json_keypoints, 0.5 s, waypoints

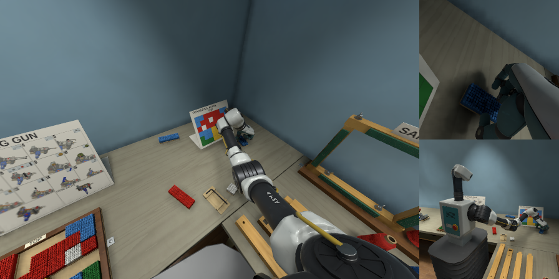R 581 -513 24, -1 0 -100, -5 -100 0, 29, tips 16 16 107, 16 77 107, 6 44 74, -10 40 66, -22 39 60. Base. Head -26 38. Camera 125 -42 600, 64 -34 -69, -43 -90 5
{"arm": {"points": [582.0, -513.0, 143.9, 582.4, -488.1, 24.0, 580.0, -537.1, 23.9], "thumb": [16.0, 16.4, 106.8], "index": [16.2, 77.2, 107.4], "middle": [6.2, 43.7, 74.0], "ring": [-9.9, 40.0, 65.8], "little": [-21.7, 39.4, 59.5]}, "base": [0.0, 0.0, 0.000], "head": [-0.450, 0.659]}

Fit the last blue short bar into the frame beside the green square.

{"arm": {"points": [580.3, -513.6, 144.1, 581.0, -489.0, 24.1, 578.7, -537.9, 24.1], "thumb": [15.9, 16.2, 106.7], "index": [16.0, 77.0, 107.3], "middle": [6.2, 43.7, 74.1], "ring": [-10.0, 40.0, 65.9], "little": [-21.3, 39.4, 58.8]}, "base": [-0.3, 0.1, 0.000]}
